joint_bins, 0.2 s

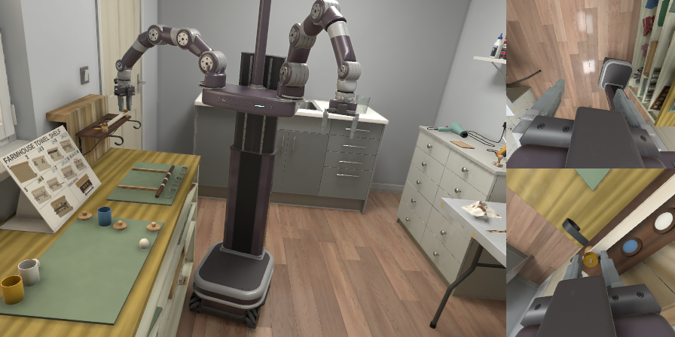R joints 98 56 21 59 0 44 -169, -10 -692 262, 0 0 -100, 94 -33 0, 37. L joints 39 9 34 97 0 40 -39, 337 414 405, 0 0 -100, 0 -100 0, 94. Torso joints 922. Base. Camera 1672 399 739, -91 -20 -37, -25 96 10

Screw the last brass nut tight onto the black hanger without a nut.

128 128 128 128 127 128 129 100 128 128 128 128 128 128 128 255 128 128 128 128
